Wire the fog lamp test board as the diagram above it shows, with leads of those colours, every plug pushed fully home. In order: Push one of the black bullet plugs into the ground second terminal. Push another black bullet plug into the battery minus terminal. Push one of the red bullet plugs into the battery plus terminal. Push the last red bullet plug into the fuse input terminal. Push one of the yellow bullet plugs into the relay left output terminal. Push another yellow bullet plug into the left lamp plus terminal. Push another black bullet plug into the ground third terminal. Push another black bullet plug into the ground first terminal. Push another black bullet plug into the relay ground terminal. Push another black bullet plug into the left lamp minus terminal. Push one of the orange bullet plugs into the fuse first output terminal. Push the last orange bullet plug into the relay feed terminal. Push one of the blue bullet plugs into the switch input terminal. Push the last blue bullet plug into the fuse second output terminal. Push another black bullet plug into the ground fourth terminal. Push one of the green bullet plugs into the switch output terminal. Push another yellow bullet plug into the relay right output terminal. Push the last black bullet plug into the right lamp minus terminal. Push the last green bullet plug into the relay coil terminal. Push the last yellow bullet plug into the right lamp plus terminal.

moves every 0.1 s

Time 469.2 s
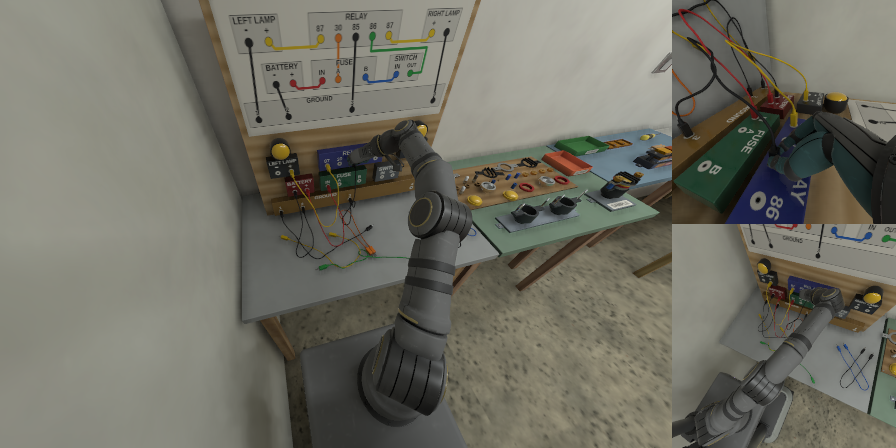C549 R517611418482572567404500474000t515529604i514547606m505538553e550577319 E485548

hold
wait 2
R501502505t500514495i502483493
R500502501t500499500i500499500
R500503499i500501500
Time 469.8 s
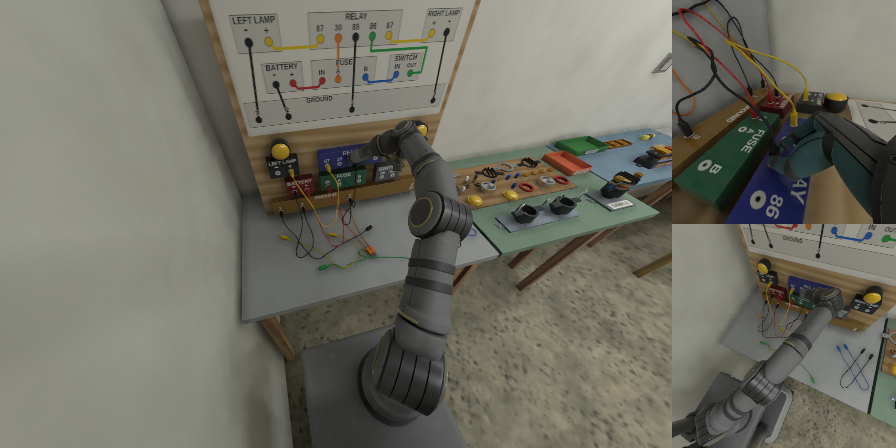C549 R518611418482572567403500474001t516529604i515549607m505538553e550576318 E485548

R499503498t499498500
R500502497t500498500i500501499
R500500496t500498500i499502499
R502497494t499491500i499510499m500499504
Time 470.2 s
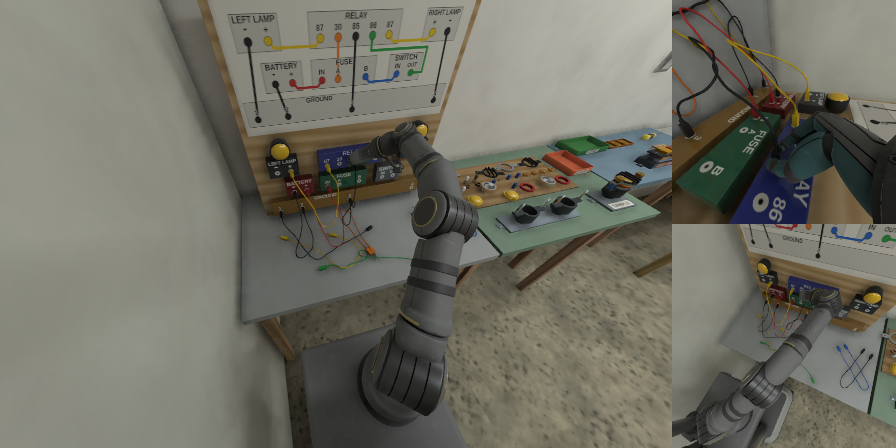C549 R517612417482572567403500475005t515526604i514550606m505538553e551574316 E485548

R503494489501501500500t498486500i499514499
R506490482t498483501i499516500m500498504
R510487474500503500500t499489501m500500505
R516486470496506499500t500496500m500500505
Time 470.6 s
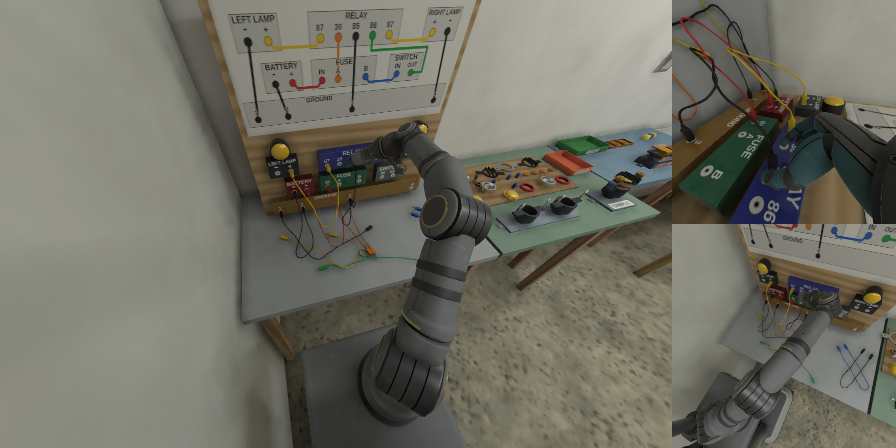C549 R519609412483571568403500476029t513510605i513567606m505536558e552569310 E485548

R520488469492510499500m500501504
R522493476488514499500
R522499485486516499500
R520504493484517499500t499499500
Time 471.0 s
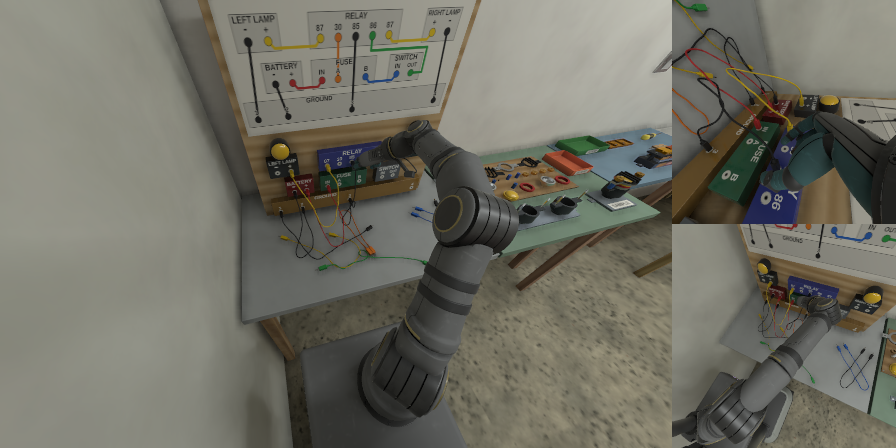C549 R526607403492578562401499489030t513510604i513569606m505537562e552561302 E485548

R519507499483518499500
R519510502484518500500
R518513503484519501500
R518517502486520501500
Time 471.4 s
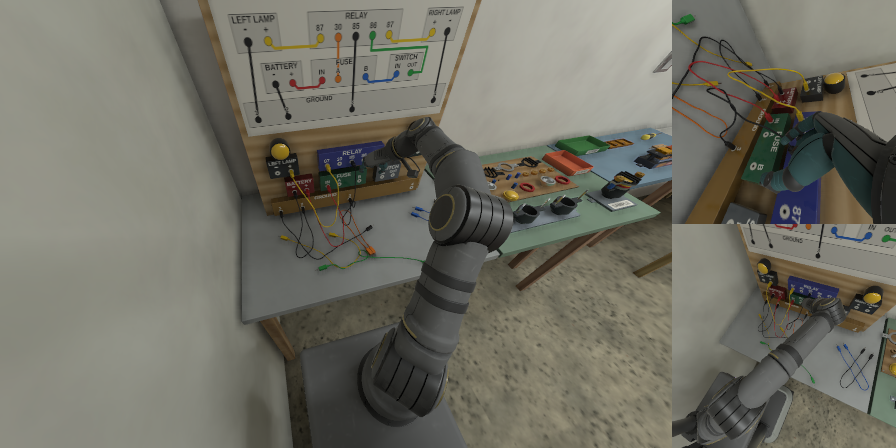C549 R532610403503588547400499509030t513510604i513569606m505537562e551562303 E485548

R516520499489521502500
R514525495493523501500
R511530490498523501500
R507535484503523499500
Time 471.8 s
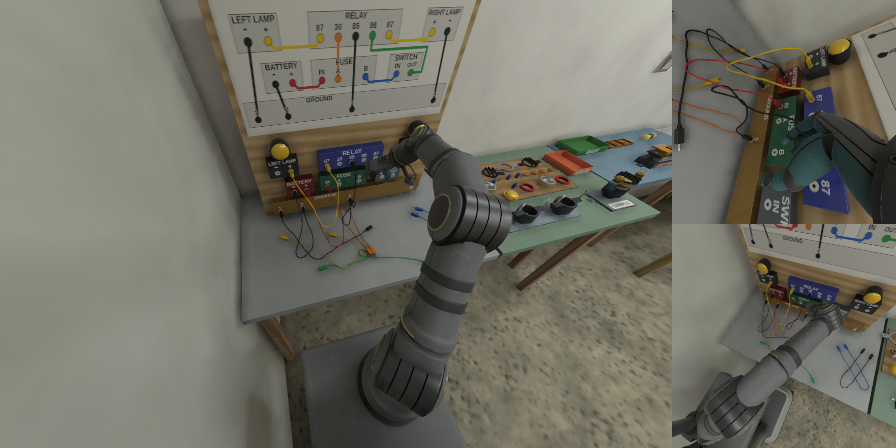C549 R537618401512592537405499532030t512510604i513569606m505537562e549560302 E485548

R503538480507522497500
R499540477511520494500
R496540475513518492500
R495541475514517490500
